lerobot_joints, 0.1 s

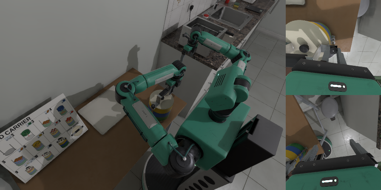R joints 104 85 -86 112 -82 106 -143, 447 -501 250, 0 0 -100, -16 -99 0, 110. L joints 98 -10 -88 97 -83 89 -82, 372 -200 181, 1 -1 -100, -16 -99 1, 23. Torso joints 577. Base. Camera 93 538 1034, 36 -52 -78, -76 -65 8
{"right_j1.pos": 104.3, "right_j2.pos": 85.2, "right_j3.pos": -85.6, "right_j4.pos": 112.0, "right_j5.pos": -81.8, "right_j6.pos": 106.5, "right_j7.pos": -142.9, "right_grip.pos": 100, "left_j1.pos": 97.6, "left_j2.pos": -9.6, "left_j3.pos": -87.9, "left_j4.pos": 97.4, "left_j5.pos": -83.2, "left_j6.pos": 89.5, "left_j7.pos": -81.9, "left_grip.pos": 21, "t1.pos": 576.9, "forward.pos": 0.0, "left.pos": 0.0, "turn_left.pos": 0.0}

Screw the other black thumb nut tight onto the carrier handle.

{"right_j1.pos": 104.3, "right_j2.pos": 85.2, "right_j3.pos": -85.6, "right_j4.pos": 112.0, "right_j5.pos": -81.8, "right_j6.pos": 106.5, "right_j7.pos": -142.9, "right_grip.pos": 100, "left_j1.pos": 96.4, "left_j2.pos": -9.7, "left_j3.pos": -87.2, "left_j4.pos": 97.3, "left_j5.pos": -83.9, "left_j6.pos": 90.7, "left_j7.pos": -109.9, "left_grip.pos": 0, "t1.pos": 576.8, "forward.pos": 0.1, "left.pos": -0.1, "turn_left.pos": 0.0}
